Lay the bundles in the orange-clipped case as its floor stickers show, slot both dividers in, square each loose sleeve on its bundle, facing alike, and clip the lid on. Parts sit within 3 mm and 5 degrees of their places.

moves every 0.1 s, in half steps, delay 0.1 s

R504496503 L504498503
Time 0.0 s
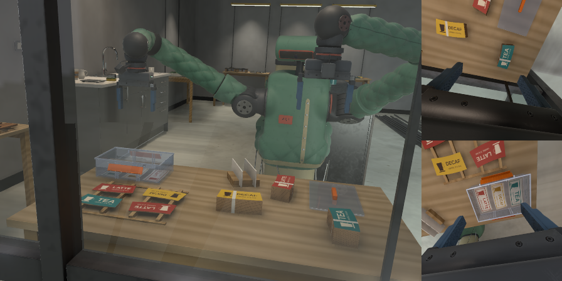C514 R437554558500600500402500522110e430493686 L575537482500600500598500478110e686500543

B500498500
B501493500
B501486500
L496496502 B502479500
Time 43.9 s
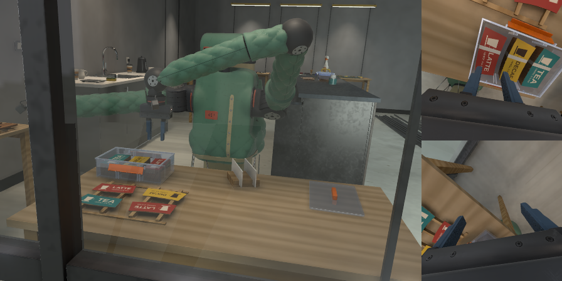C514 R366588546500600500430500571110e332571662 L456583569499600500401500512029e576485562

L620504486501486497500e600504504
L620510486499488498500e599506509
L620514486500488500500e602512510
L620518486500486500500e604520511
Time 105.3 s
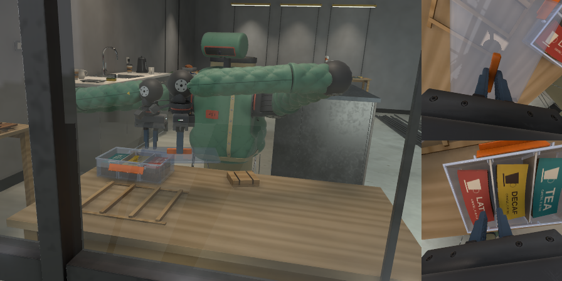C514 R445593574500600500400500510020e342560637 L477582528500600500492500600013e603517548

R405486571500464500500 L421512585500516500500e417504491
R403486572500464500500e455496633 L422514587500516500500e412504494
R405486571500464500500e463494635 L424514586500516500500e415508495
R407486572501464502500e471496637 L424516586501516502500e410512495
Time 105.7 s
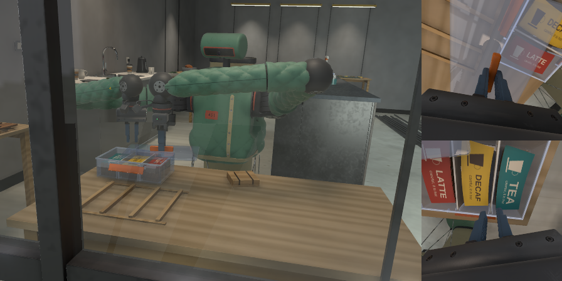C514 R424590589500600500401500484020e331560665 L460585545500600500504500600013e588516547

R406488570501464502500 L425518583501516502500e408512499
R405490571501464502500 L427520582500516500500
R410490568500466500500 L429520578500514500500
R426492557500472500500 L442516564501512502500
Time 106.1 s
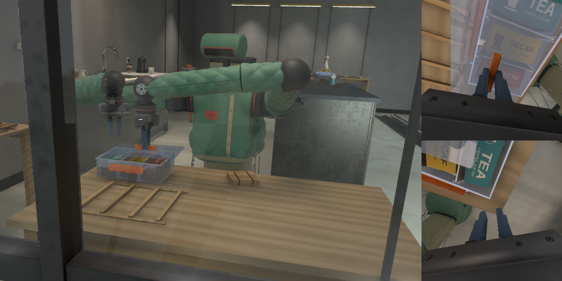C514 R403589604500600500409500459020e326559696 L443590563500600500515500599013e570517547

R447496541501480502500 L461510545501510502500
R468496525501488502500 L479506528
R481496515501492502500 L487502518500502500500
R492496507 L494498510500502500500
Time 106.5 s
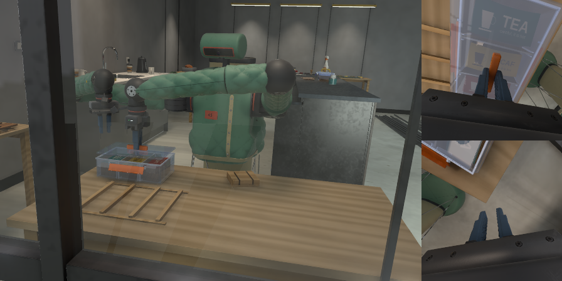C514 R392588612500600500415500447020e327558715 L435593571500600500521500598013e559519548

hold
hold
hold
L503504501
L503512501
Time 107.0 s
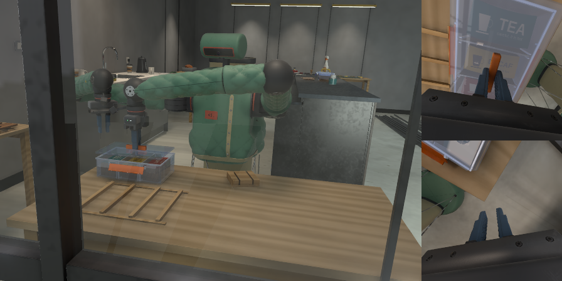C514 R391588612500600500416500446020e327558717 L434593572500600500522500598013e557519548

L503516501
L503514501498500501500
L501508502
L502504503500500500514
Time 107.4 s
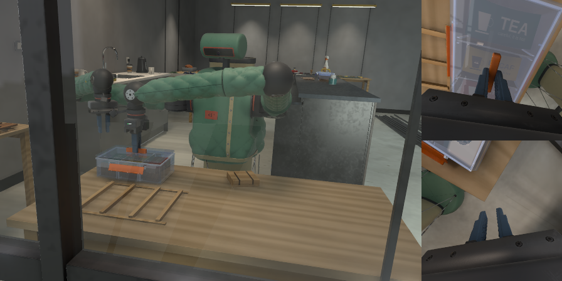C514 R391588612500600500416500446020e327558717 L434596572500600500522500598013e557521547

L504500503500500500500
hold
L503498501
L501494502
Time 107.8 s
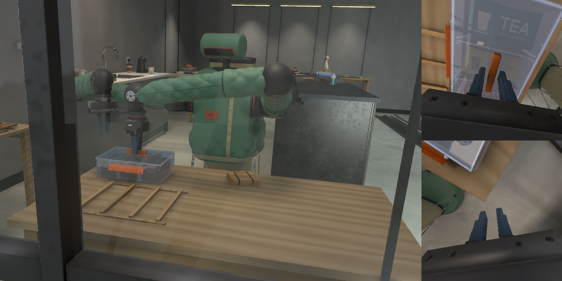C514 R392588612500600500416500446020e327558717 L434597572500600500522500598027e557521547

L501476502
L503458505500504500500
L511452524497522495500
L515458544496544489497e473476513
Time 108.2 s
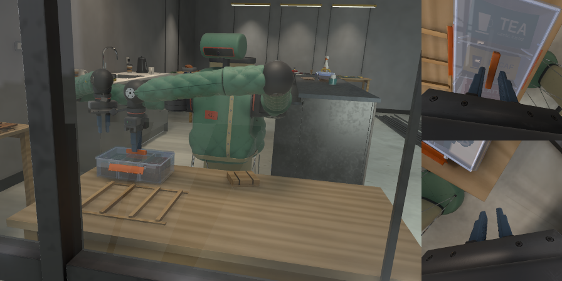C514 R391588612500600500416500446020e327558717 L434593572500600500523500597027e557519548

L517476555493558483500
R499496503500498500500 L517494555490564483500
R489498504500486500500 L517506550489566483500
R476496506500472500500 L516510546488564486500
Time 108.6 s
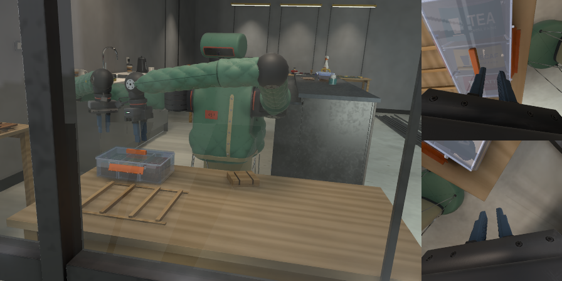C514 R391588612500600500416500446020e327558717 L437588582509599493558501581024e552514551

R467496511500462500500 L514514545487564489500
R463496511500458500500 L514516545483566491500e467490514
R473496508500468500500 L510518543482564492500e468490513
R483496507500480500500 L509522541481566495500e470492512
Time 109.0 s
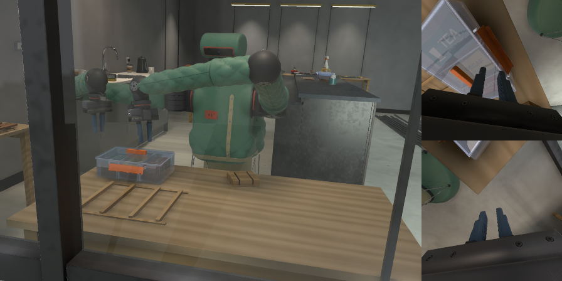C514 R384588614500600500432500427020e328557723 L440592592511597478589501545024e546512553

R495498503500490500500 L508526535482564496500e477496508
L507526533483560498500
L504522528486550499500
L502516520489536501500
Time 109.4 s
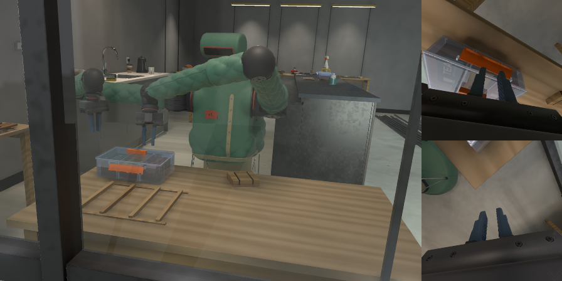C514 R382588614500600500440500420020e328557725 L441598599499592462600500499024e542509555

R501496502 L501510513494524501500
L502506508497514502500
L503500505498506501500
L504498503
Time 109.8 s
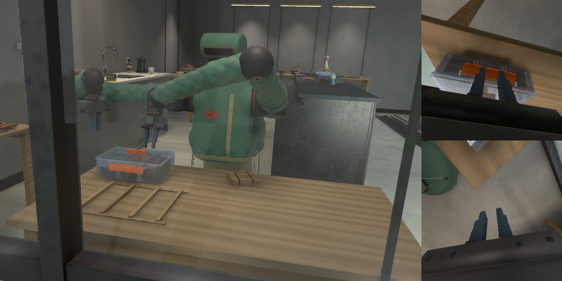C514 R382588615500600500439500420020e328557725 L440601602491590457598500479024e541509555

hold
hold
R514498483502508503505
R525498463503518505500
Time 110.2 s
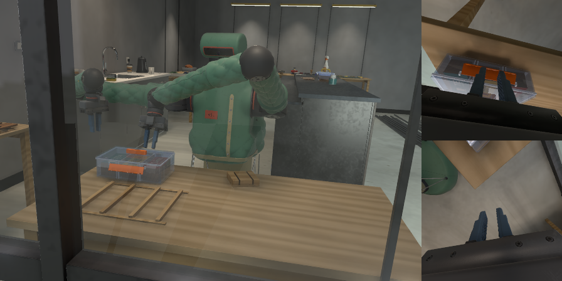C514 R382588614500600500439500421020e328557725 L441601602491590457598500478024e541509555

R539500435507528508500
R551498415510536510500
R560496403513542511500e499510322
R563494403513544511500e513504326
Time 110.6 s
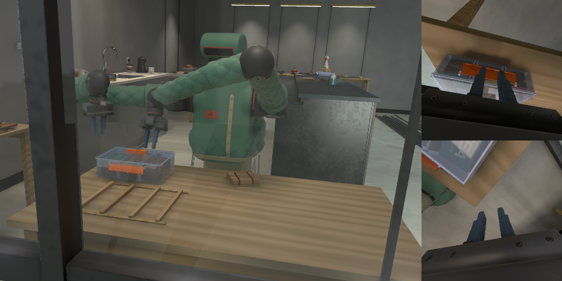C514 R391589599495600507423501436025e326559701 L441601602491590457598500479024e542509555

R565492400515546510500e525504326
R567494399517546509500e532506336
R565498400516544507500e540496350
R568504400517544506500e546462365 Le496508497
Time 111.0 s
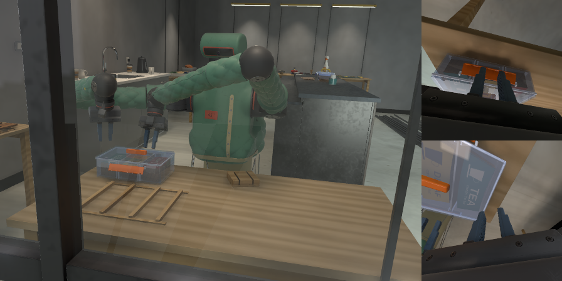C514 R402588580492598519408500461025e331560666 L441601602491590457598500478024e541509556

R567512403516544505500e549432383
R568518400515546503500e556414391
R564530405516544500500e559426401
R559540412515544498500e559462405
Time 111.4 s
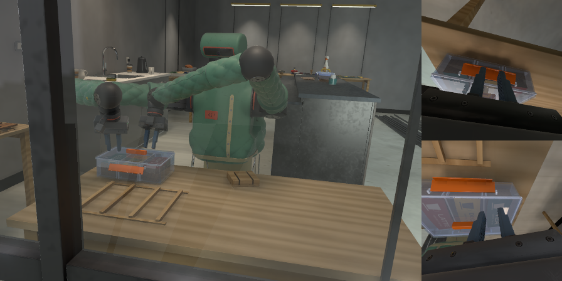C514 R418592556499593536400500498025e342547640 L441601602491590457598500479024e541509556

R547542433511536499500
R535540451508526498500
R519540476505514497500 L501498506
R507542496505506497500 L504498507
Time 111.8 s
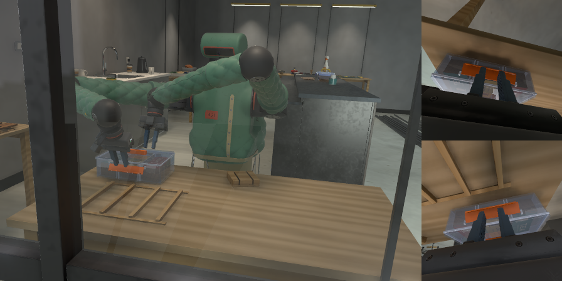C514 R427601543509590543402500521025e352543624 L441601602491590457598500479024e541509556

R505548513506500499500 L504500507
R508552523506500499500e502532492 L504502503
R509544525506500499500e499524498 L503504501
R507526521 L503504501
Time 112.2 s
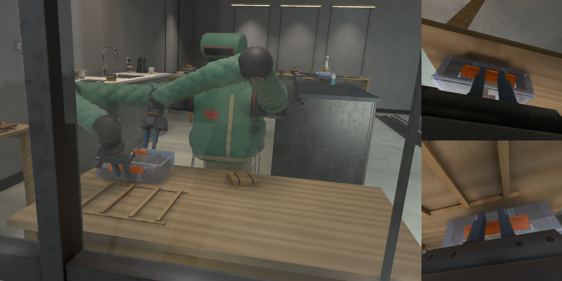C514 R428612545510588547402500522025e352548623 L441602603491590457598500479024e540509556

R505506513502500499500 L502506503
R503490505 L501508502
R500482500 L503512501498500501500
R501480497 L503518498497500502500
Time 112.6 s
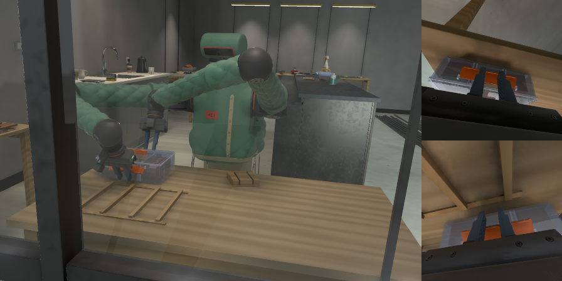C514 R429613547511587548402500522025e351550623 L441604603491590457598500479024e540510556

R500478496 L500534491494500501500
R502476495 L497548481492500502500
R502474495 L495544478492500502500
R501472497 L497528479494500501500
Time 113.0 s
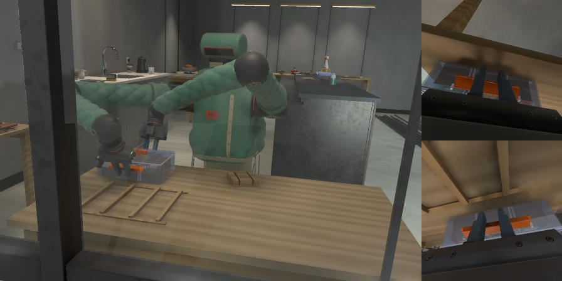C514 R428609546511587548402500522025e352548623 L440612600489588453598500479024e537513555

R503468501 L500506488
R504466507 L503490498
R503474510 L503482505
R502484508 L503480505
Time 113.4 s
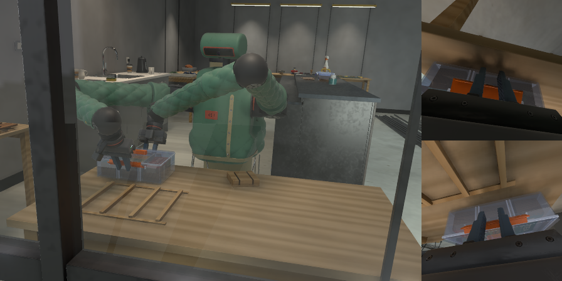C514 R428604546511587548402500522025e352546623 L440614598489587452598500479024e536514555

R503492505 L502478508
Re505500493 L504476507
R503494501 L504474507
L504472507
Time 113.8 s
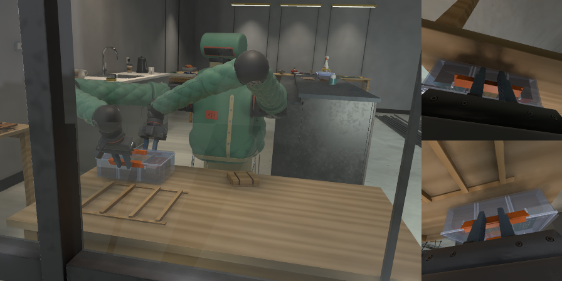C514 R428602547511587548402500522025e351545624 L440609599489587452598500479024e537512556

L501468502
R502494503 L499468494
R503492505 L499470489
R504490507 L500474488
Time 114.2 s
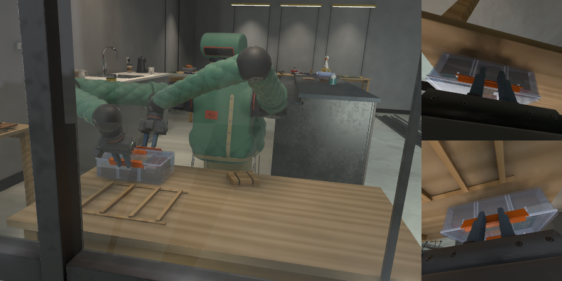C514 R429602547511587548402500522025e351545624 L440603599489587452598500479024e539509556

R503488510 L500480488
R504486511 L499484489
R505490513 L500490491
R505494513 L500494491
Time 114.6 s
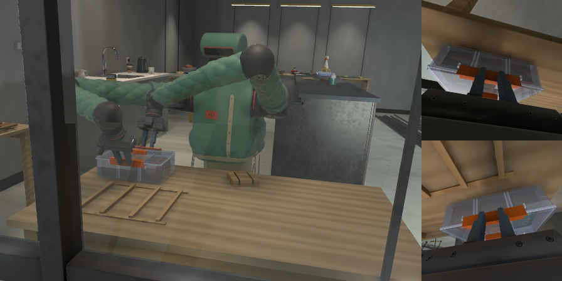C514 R429600548511587548402500522025e351544625 L439600596489587452598500478024e541507556

R505496513 L499498489
R505498513 L498498488498500501500
L499498487
hold
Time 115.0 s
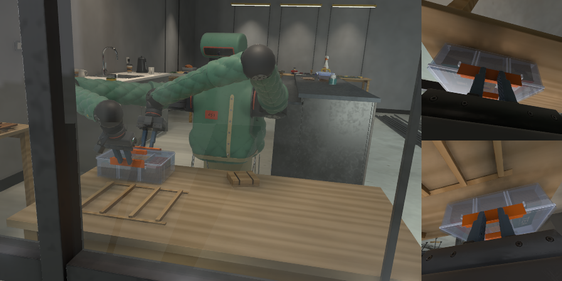C514 R429599549511587547402500522025e350544626 L439600596489587453598500478024e542507556

hold
hold
R503490501 L502490499
R500476488503500501500 L504474511498500501500
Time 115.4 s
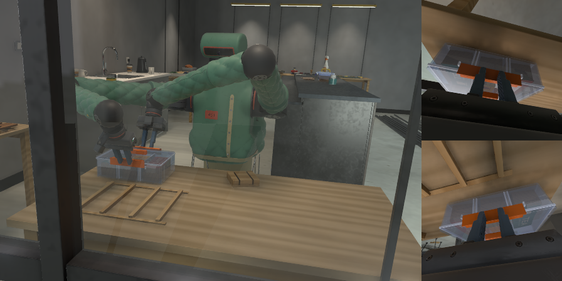C514 R429599549511588547402500522025e350544626 L439600596489587453598500478024e542507556

R498448480497500502500 L508448523504500500500e511478508
R499420478490500503540e511466491 L507422526511500499540e522474506
R500404484486500503540e507460501 L507406521512500498540
R500406488486500503540e507464501 L507408517512500498540
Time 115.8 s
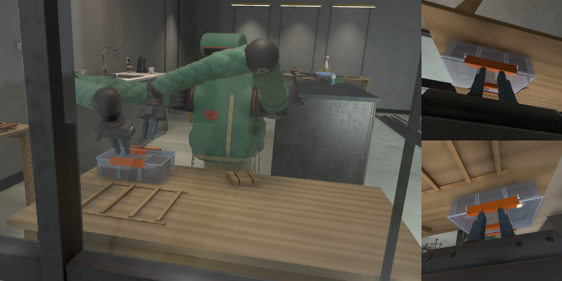C514 R428587545509590544402500522028e352539625 L440587600490590457598500478026e545502557

R499422489489500501531e507470501 L504422511511500496534
R500444491492500502500e509466500 L502444508508500498500
R501470497e506478499 L502472503
L502488503
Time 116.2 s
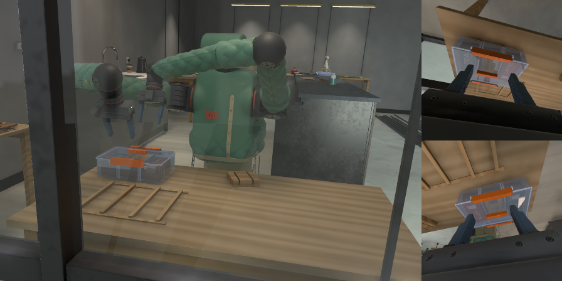C514 R428573543508593537402500522070e352530627 L441573602491593463598500478071e550497558

hold
hold
R503496501
hold
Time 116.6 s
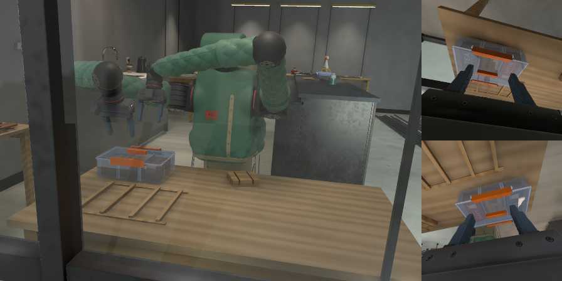C514 R428573543508593537402500522070e353529627 L441573602492593463598500478071e550497559

hold
L503496501
hold
hold
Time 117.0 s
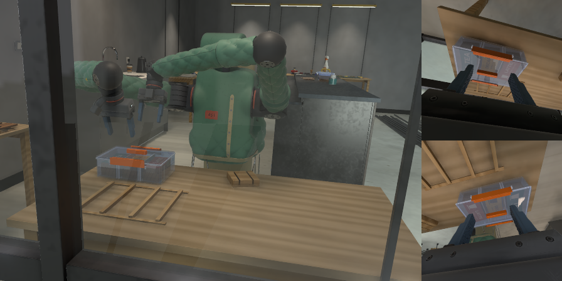C514 R428573543508593537402500522070e353529627 L441573602492593463598500478071e551497559

hold
hold
hold
hold
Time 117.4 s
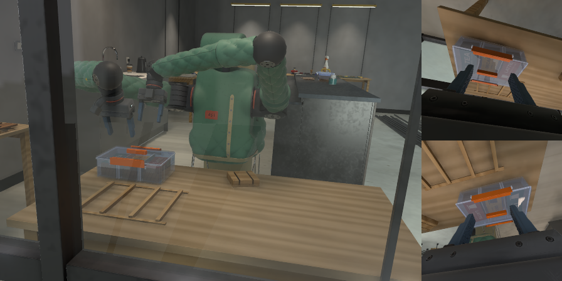C514 R428573543508593537402500522070e353529627 L441573602492593463598500478071e551497559

done
